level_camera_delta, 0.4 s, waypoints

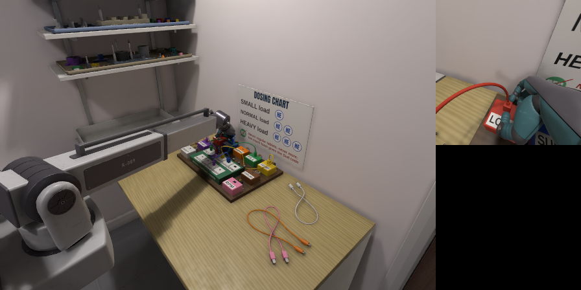R 5 638 1227, -40 84 36, 79 11 60, 7, tips 18 28 104, 18 67 105, 7 34 82, -9 30 75, -18 31 66. Base. Camera 693, -1 49 87, 100 3 0

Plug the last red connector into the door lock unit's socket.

R508467476500499501499t500500500i500500500m500502505r500501503l500502505 B500500500
